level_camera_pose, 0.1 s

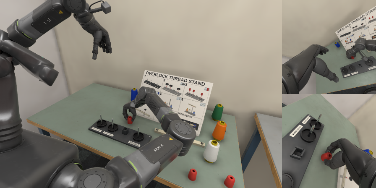R -60 558 727, 0 100 0, -83 0 55, 21, tips 15 27 124, 24 63 125, 6 63 126, -10 41 57, -21 40 52. L -164 154 652, 0 100 0, -32 0 -95, 96, tips 15 12 123, 21 -106 124, 4 -106 125, -13 -107 122, -28 -104 102. Base. Camera 1333, 1 47 88, 100 -1 0
R485639432500600500417500555021t500500500i500500500m500500500r500500500l500500500 L459538413500600500468500405096t500500500i500500500m500500500r500500500l500500500 B500500500

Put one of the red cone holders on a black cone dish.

R478634430500600500415500552006t502520494i498490496m500489495r500500499l500501499
